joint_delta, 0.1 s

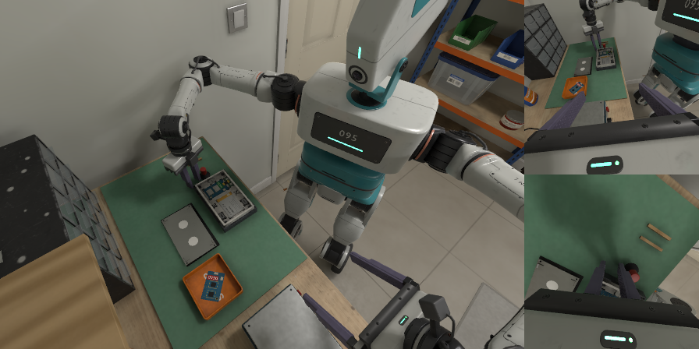R joints 79 86 -76 115 -90 92 -62, 364 -424 909, 0 0 -100, -100 -1 0, 29. L joints 117 39 -120 71 -11 84 -91, 481 115 1099, -29 -76 -58, -94 35 0, 128. Torso joints 335. Base. Camera 680 64 1648, -51 -32 -80, -53 85 0

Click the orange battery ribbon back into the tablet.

R526505531491528549491500 B500500500
